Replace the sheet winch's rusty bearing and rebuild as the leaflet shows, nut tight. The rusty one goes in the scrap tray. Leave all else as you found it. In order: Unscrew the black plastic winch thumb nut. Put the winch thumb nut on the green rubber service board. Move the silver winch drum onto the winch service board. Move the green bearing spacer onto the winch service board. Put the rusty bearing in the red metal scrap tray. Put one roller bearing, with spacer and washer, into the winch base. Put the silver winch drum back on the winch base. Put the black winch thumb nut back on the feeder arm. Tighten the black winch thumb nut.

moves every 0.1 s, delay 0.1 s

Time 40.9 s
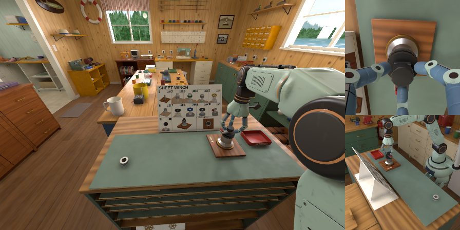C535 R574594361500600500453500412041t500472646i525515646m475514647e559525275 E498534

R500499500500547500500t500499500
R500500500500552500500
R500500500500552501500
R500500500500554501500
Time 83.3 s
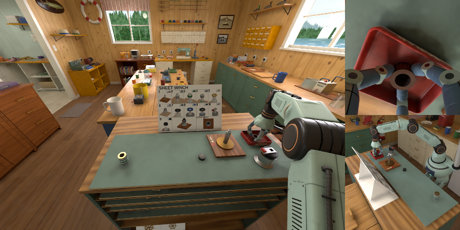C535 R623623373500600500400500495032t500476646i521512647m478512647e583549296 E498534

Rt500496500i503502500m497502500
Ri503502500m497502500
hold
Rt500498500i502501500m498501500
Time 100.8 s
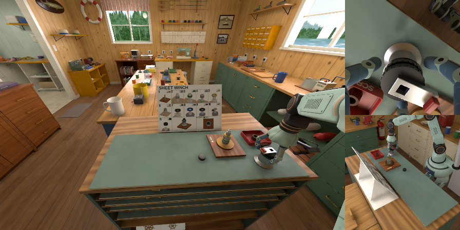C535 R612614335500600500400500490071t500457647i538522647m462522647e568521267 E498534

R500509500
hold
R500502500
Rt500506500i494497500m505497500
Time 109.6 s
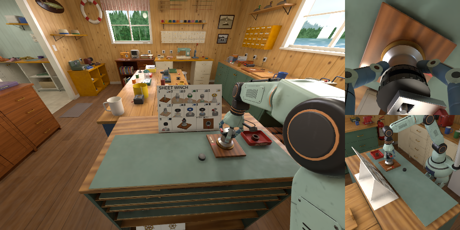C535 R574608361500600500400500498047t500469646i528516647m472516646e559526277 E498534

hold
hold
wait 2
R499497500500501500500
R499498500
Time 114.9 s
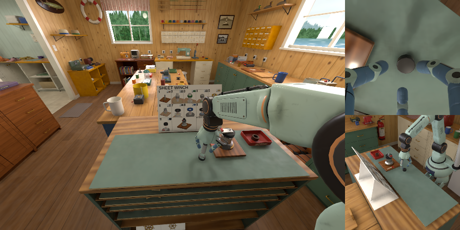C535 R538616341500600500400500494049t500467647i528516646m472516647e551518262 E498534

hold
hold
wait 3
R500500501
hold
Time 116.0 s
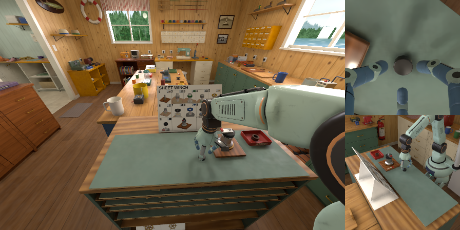C535 R538618341500600500400500494049t500467647i528516646m472516647e550518263 E498534

R499514500
R500512500
R500510499
R500508500
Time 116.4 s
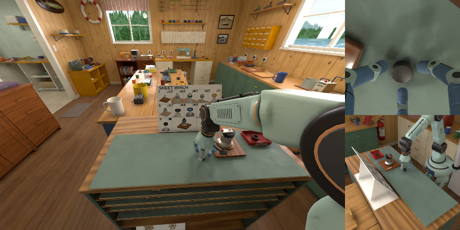C535 R538623340500600500400500494049t500467647i528516646m472516647e550519265 E498534

hold
R500501500
Rt500506500i495497500m505497500
Rt500512500i490494500m511494500
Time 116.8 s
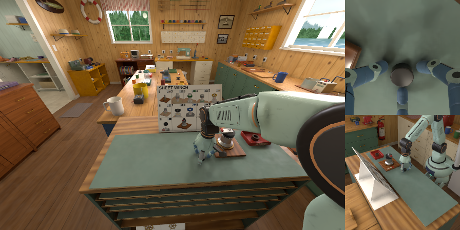C535 R538624340500600500400500494047t500468647i527516646m472516647e550519265 E498534

Rt500512500i490494500
Rt500512500i490494500m511494500
Rt500502499i498499499m503498498
Rt500505497i493496496m508495495
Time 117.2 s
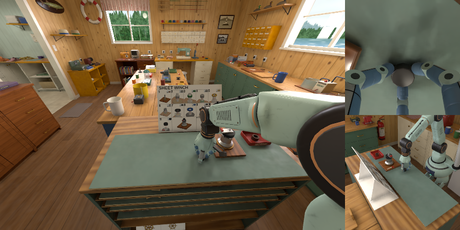C535 R538624340500600500400500494032t500477648i521512648m479512648e550519265 E498534

Rt500509494i487493492m513492492
Rt500511495i487492493m513492493
Ri488493494
Rt500510496
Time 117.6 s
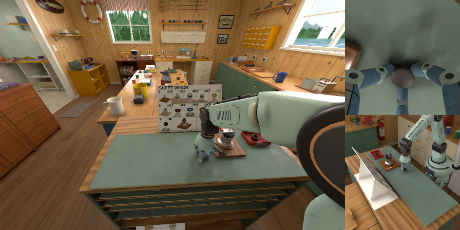C535 R538624340500600500400500494029t500477646i520511646m480511646e550519265 E498534

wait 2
R500496500
R500492500
R500487500
R500482500
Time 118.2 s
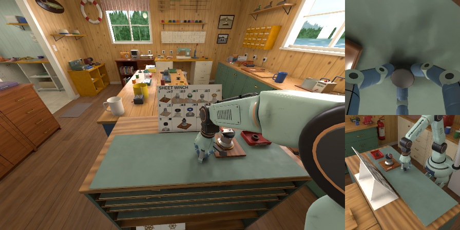C535 R538621340500600500400500494029t500477646i520511646m480511646e550518264 E498534

R500475500
R500468500
R500460500
R501457500
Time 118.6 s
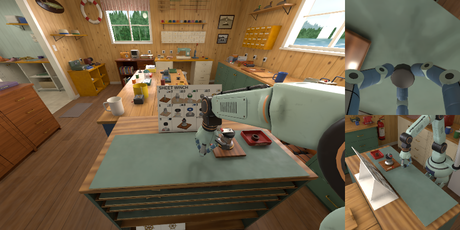C535 R538610341500600500400500494029t500477646i520511646m480511646e551516259 E498534

R503457501500499500500
R508460504500497500500
R516467509500492499500
R524474514500486499500
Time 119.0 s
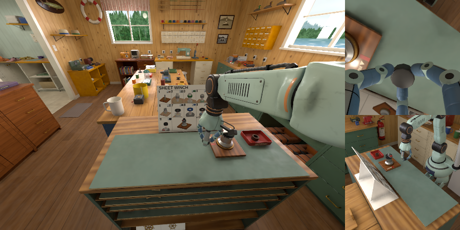C535 R540591342500600500400500490029t500477646i520511646m480511646e552515256 E498534

R530480517499483500500
R532483518499482500500
R533487519500482499500
R533492519501483499500
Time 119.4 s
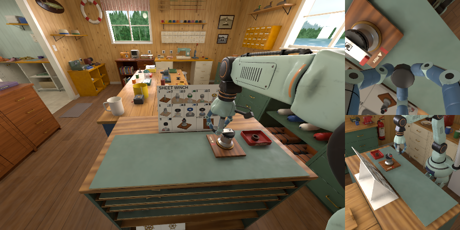C535 R553583349500600500406499465029t500477646i520511646m480511646e554518263 E498534

R532497519500483499500
R532499518500483499500
R529501517500485500500
R524501514501487500500
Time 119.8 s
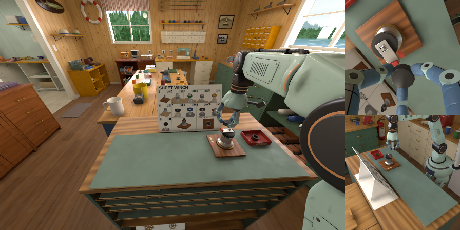C535 R567581357500600500418500443029t500477646i520511646m480511646e557522272 E498534

R517501510501491499500
R510501506500494499500
R505500503
hold
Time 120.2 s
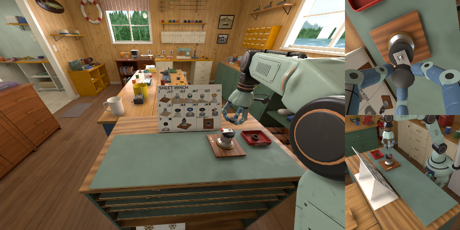C535 R574582361500600500426500433029t500477646i520511646m480511646e559525276 E498534

Ri489493495m511493495
hold
hold
hold
R500508500
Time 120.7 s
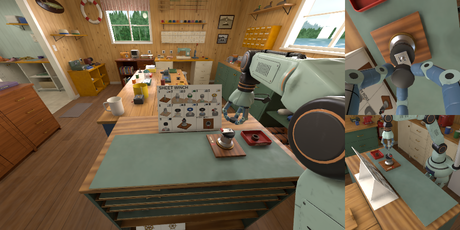C535 R574582362500600500426500433029t500477646i520511646m480511646e559525276 E498534

R500517500
R500522500
R500523500
R500517500
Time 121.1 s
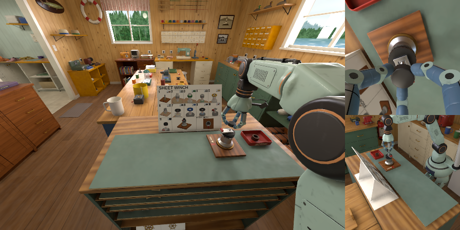C535 R574590361500600500426500433029t500477646i520511646m480511646e559525276 E498534

R500511500
R500507500
R500506500
R500505500
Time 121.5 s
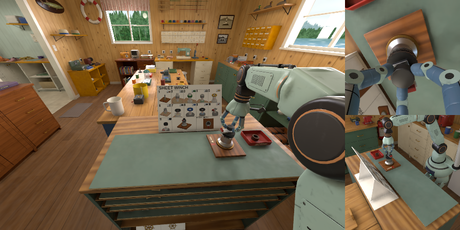C535 R574594362500600500426500433029t500477646i520511646m480511646e559525276 E498534

R500505500
R500503500
hold
hold
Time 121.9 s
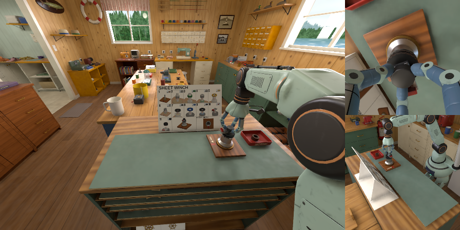C535 R574595362500600500426500433029t500477646i520511646m480511646e559525276 E498534

R500501500500522501500t500513494i486490492m514491493
R500501500500543501500i485490492m515491493
R500500500500551501500
R499500500500551500500
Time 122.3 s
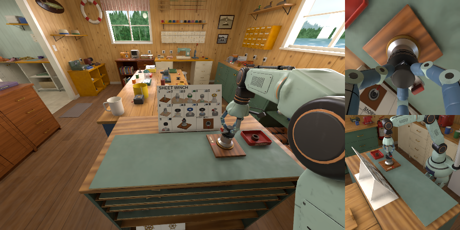C535 R574595362500600500402500478028t500478645i520510646m481512646e559525276 E498534

R499500500500551501500m514489492
R499500500500552501500
R500500500500551501500i484493492
R500500500500551501500
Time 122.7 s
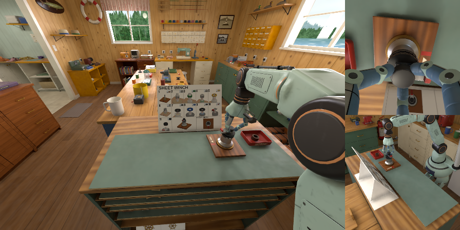C535 R574595361500600500414500552028t500478646i520510646m481511646e559525276 E498534

R500500500500552501500
R499500501500552501500
R499500501501551501500
R500500501501552501500
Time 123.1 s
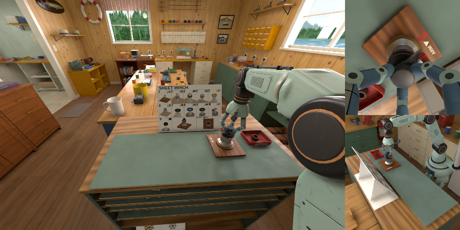C535 R574595361500600500475500597028t500477645i520511646m481511646e559525276 E498534

R500500501500552501500
R500500501500552500500
R500500501501552500500
R500500501501551500500
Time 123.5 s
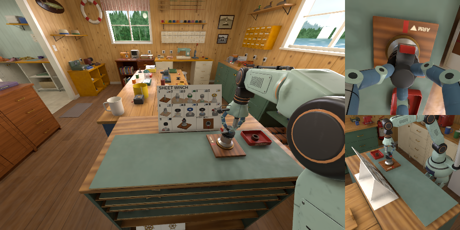C535 R574595361500600500550500587028t500477645i520511646m480511646e559525276 E498534

R500500501501552501500
R501500501501552501500
R501500500501551500500
R501500500500552500500
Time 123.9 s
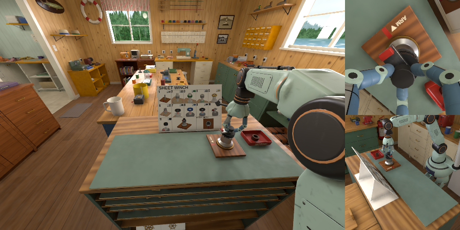C535 R574596361500600500597500526028t500478645i520511646m480511646e559525276 E498534

R501499501500551500500
R501499500500552500500
R500500500501552500500
R501499500501552500500
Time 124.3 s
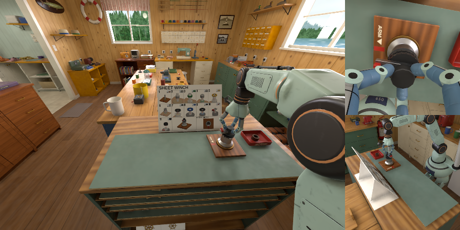C535 R574596362500600500587500451028t500478645i520511646m480511646e559525276 E498534

R501499500500552500500
R501499500500552500500
R500499500500551500500
R500499500500549500500t500510497i488494495m511493495
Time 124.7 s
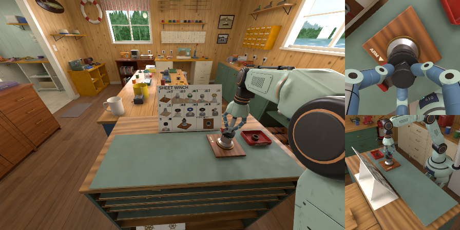C535 R574596362500600500528500404028t500478645i520511646m480511646e559525276 E498534

R500499500500530500500t500503499i496498499m504497499
Rt500499500i501500500m499500500
Rt500497500i502501500m497501500
Rt500497499i502502499
